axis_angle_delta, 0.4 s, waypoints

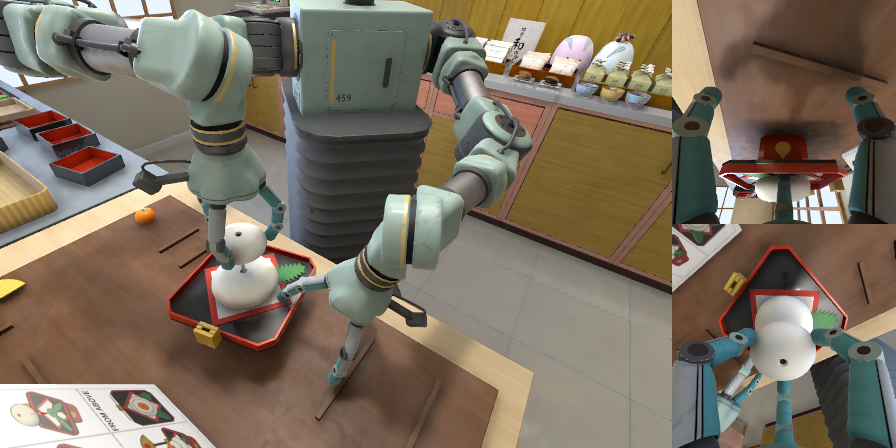R 444 -280 184, 0 0 -100, -95 33 0, 71, tips 0 -44 146, 37 21 146, -39 22 147. L 525 -157 62, -20 -32 -92, 98 -7 -19, 142, tips 0 82 147, 71 -41 147, -71 -41 146. Base. Camera 825 -236 515, -75 20 -63, 22 97 5

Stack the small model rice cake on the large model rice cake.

right position: 0.1 -0.1 -1.8; gripper: 5.6; thumb: 0.0 1.0 -0.2; index: -1.5 -0.7 -0.3; middle: 1.6 -0.7 -0.3
left position: 0.1 0.0 -0.1; rotation: 0.86 -0.49 0.09 0.5; thumb: 0.0 0.0 0.0; middle: 0.4 0.3 0.2
base: 0.0 0.0 0.0
